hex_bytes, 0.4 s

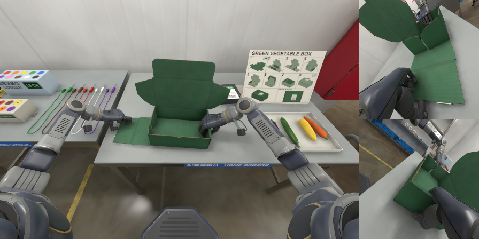R 135 572 383, -10 99 3, -99 -10 8, 4, tips 16 38 123, 21 56 124, 5 58 123, -12 58 121, -29 59 110. L -307 591 444, 12 99 6, -89 14 -43, 29, tips 16 -17 107, 16 -77 107, 6 -43 74, -10 -40 66, -21 -39 59. Base. Head 0 50. Camera 591, 0 77 64, 100 0 0

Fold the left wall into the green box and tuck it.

800805800800800800FFF8008008007F67B77D38008008008008008007F980C7F68447687827EF7F6800B3B800800800800800800800800800800800800800800800800802803800800
